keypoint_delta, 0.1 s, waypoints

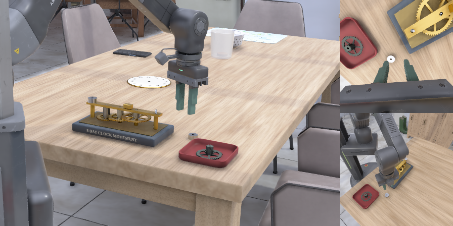R 59 455 1443, -1 100 0, -65 -1 76, 34. Base. Camera 1301, 1 31 95, 100 -4 0

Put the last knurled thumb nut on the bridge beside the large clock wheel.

R521535496511501514487501485 B500500500
